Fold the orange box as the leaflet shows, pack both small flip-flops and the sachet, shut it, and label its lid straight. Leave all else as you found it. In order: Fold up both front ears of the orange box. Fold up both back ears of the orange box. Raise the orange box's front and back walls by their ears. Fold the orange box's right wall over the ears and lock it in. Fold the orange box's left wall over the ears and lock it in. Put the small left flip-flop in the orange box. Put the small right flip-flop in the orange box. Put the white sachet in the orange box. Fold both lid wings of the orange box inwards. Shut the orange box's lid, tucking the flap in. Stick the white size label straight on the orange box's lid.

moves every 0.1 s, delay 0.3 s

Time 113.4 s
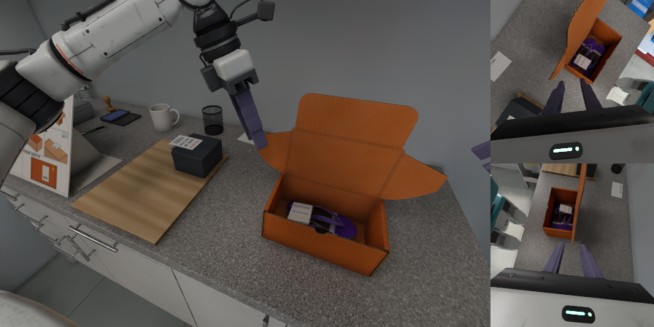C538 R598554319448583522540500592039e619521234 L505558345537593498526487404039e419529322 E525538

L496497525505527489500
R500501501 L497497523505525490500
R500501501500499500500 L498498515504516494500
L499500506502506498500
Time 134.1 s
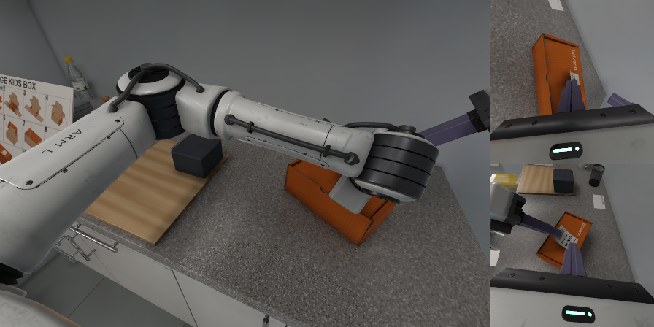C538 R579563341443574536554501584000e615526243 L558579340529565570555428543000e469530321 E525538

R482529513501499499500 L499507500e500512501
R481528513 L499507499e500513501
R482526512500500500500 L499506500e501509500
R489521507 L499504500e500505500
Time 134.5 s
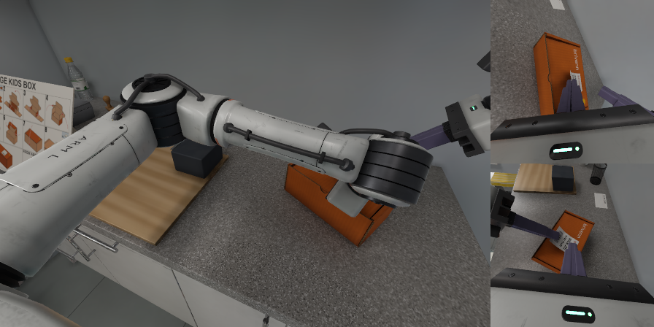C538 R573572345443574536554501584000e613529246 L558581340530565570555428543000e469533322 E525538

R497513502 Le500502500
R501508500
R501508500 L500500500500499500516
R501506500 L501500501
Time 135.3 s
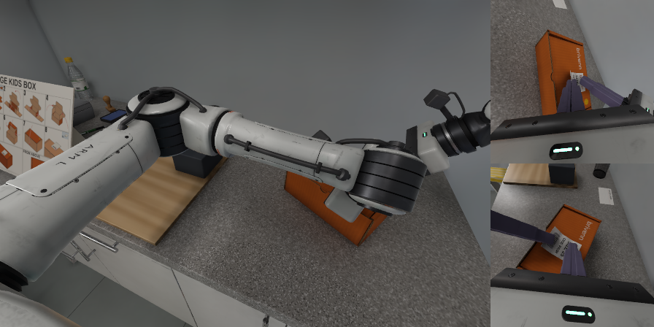C538 R566586350443574536553500585000e610536251 L558583340529565571554428543000e469538322 E525538

R500501500 L491480480500501500534
R498496498 L483477479500504500500
R493491494 L477479487500506500500
R487492490 L472483496500508500500e465491508
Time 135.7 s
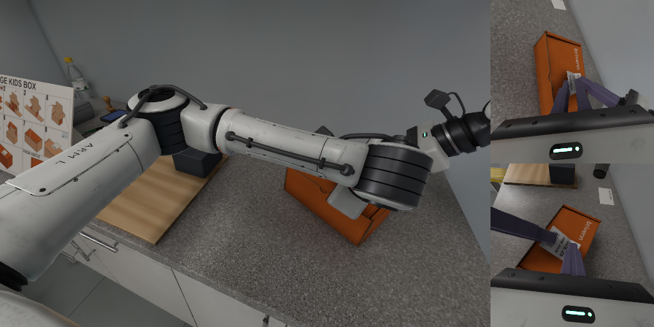C538 R566586350443574536553500585000e610536251 L557580339529565571554428544016e469536322 E525538

R484499488 L469485501500510500500e454491508
R490506492 L468486503500511500500
R496511498 L468487504500511500500
R500509500 L469487504500511501500
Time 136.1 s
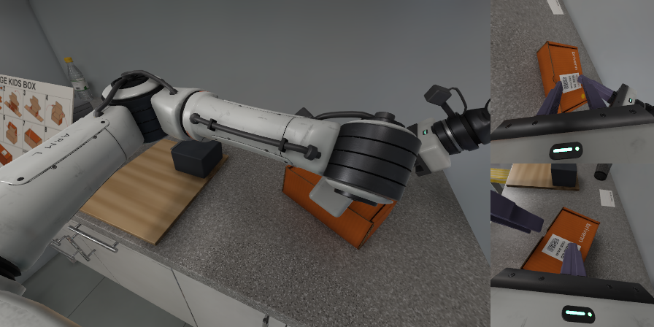C538 R563583347444574536554500584000e611534248 L548571333535564568558428538050e459532325 E525538

R500501500 L471488503500510501500
R497495497 L482493502500506500500
R493489494
R489491491 L500500500
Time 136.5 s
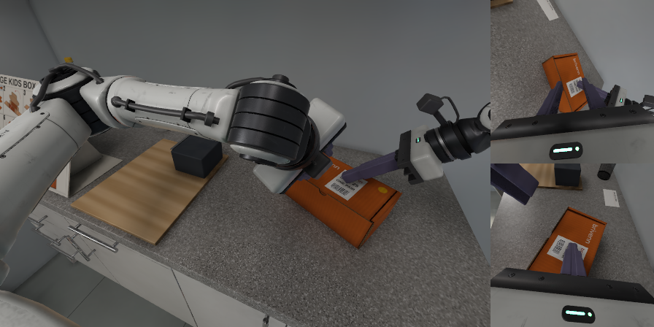C538 R560586345443574536553500584000e613535247 L534565334546564561564428527050e436531326 E525538

R485500488e504495495
R489508491e503498496
R496510497
R500507500
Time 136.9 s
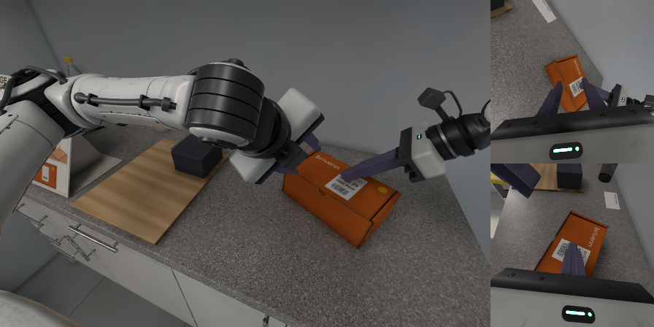C538 R557583343444574536554500584000e614534246 L529563335550564558565428524050e427532325 E525538

hold
R500501500
hold
hold
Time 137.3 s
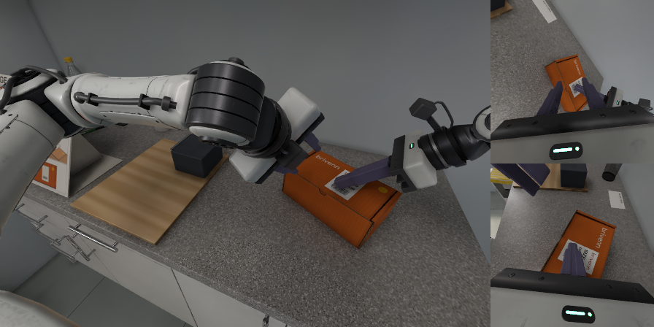C538 R554586340444574536554500584000e615534244 L529563335550564559565428524050e428532325 E525538

R502480499500499500540
R504460498500499500540
R511453494500500500540e502478492 L500500500
R517457489500500500540e505479487
R520459487500500500540
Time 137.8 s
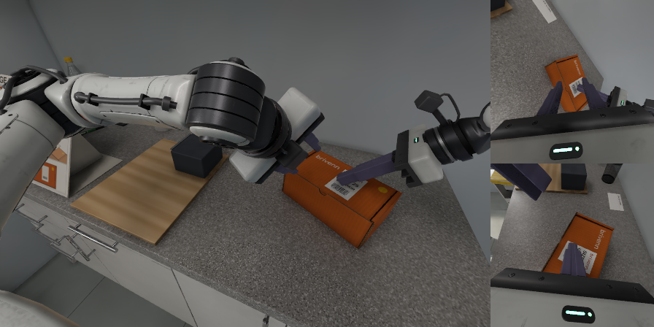C538 R555580340443574536553500585000e615533244 L529563335550564559565428524050e428532324 E525538

R518463489500500500527
R511476493
R504491497
R501498500
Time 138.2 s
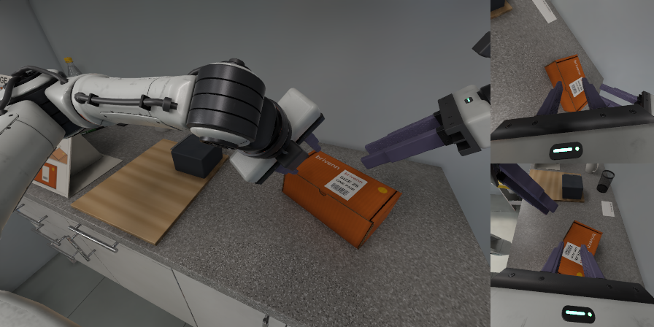C538 R562562336443574536553500585050e616524240 L529563335550564559565428524050e428532325 E525538

hold
hold
hold
hold
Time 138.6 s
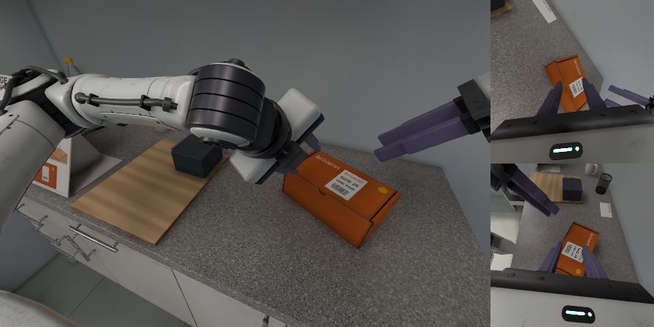C538 R565557334443574536553500585050e617522238 L529563335550564559565428524050e428532325 E525538

hold
hold
hold
hold
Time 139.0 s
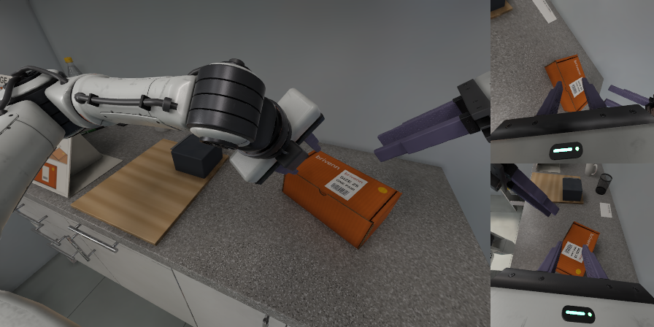C538 R565557334443574536553500585050e617522238 L529563335550564559565428524050e428532325 E525538

hold
hold
hold
hold
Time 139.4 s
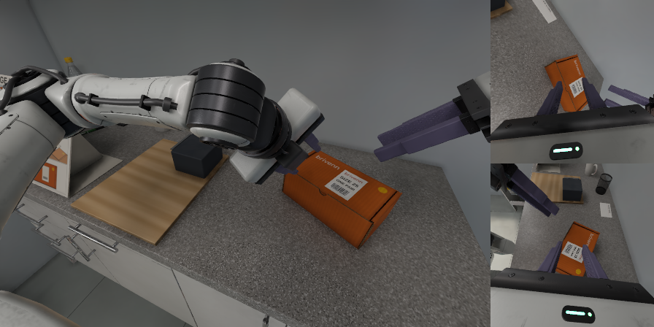C538 R565557334443574536553500585050e617522238 L529563335550564559565428524050e428532325 E525538

done
